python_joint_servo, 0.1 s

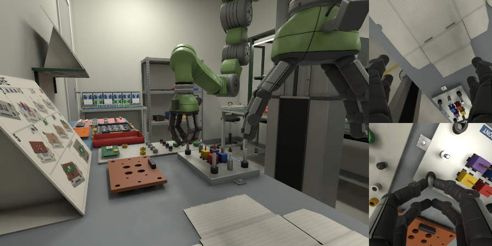R joints -30 -4 28 86 124 143 34, 416 1 69, 0 0 -100, -50 87 0, 6, tips 19 -10 147, 18 11 147, -18 8 145, -18 -6 144. L joints 32 -26 81 59 118 150 -128, 404 398 174, 0 0 -100, 83 -56 0, 126, tips 18 74 147, 18 -74 147, -18 -74 147, -18 74 147. Torso joints 768. Base. Camera 661 585 228, -38 -91 -16, -92 39 -1
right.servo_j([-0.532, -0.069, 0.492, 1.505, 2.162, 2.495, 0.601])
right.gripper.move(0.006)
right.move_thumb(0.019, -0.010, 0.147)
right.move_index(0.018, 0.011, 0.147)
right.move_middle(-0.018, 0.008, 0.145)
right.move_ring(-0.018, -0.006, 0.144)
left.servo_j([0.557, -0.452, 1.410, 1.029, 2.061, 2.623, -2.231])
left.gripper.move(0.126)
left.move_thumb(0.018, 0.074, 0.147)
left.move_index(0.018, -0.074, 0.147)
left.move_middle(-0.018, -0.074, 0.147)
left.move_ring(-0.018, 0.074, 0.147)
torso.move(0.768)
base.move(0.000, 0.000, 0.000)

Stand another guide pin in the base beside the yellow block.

right.servo_j([-0.533, -0.068, 0.493, 1.504, 2.159, 2.500, 0.606])
right.gripper.move(0.003)
